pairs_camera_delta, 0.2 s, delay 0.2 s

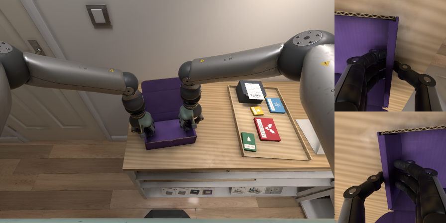R 111 59 769, 12 60 79, -98 19 0, 15, tips 0 -16 143, 23 16 146, 0 16 147, -23 16 146. L -103 95 767, 8 59 81, -98 17 -2, 3, tips 0 11 141, 23 -9 145, 0 -9 145, -23 -9 144. Base. Head 0 53. Camera 1507, 0 -60 -80

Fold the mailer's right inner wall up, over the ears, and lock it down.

R: position x=-9 y=+1 z=+2 rotation rx=+1.5 ry=+9.1 rz=-6.7 grip=+6 thumb thumb_x=+0 thumb_y=-1 thumb_z=-1 index index_x=+0 index_y=+4 index_z=+0 middle middle_x=+0 middle_y=+5 middle_z=+0 ring ring_x=+0 ring_y=+5 ring_z=+0 | L: position x=-1 y=+10 z=+8 rotation rx=-0.5 ry=-0.1 rz=+0.2 grip=-3 thumb thumb_x=+0 thumb_y=-26 thumb_z=-14 index index_x=+0 index_y=+14 index_z=-5 middle middle_x=+0 middle_y=+14 middle_z=-6 ring ring_x=+0 ring_y=+14 ring_z=-6 | base forward=+0 left=+0 turn_left=+0.0 | head pan=+0.2 tilt=+0.0
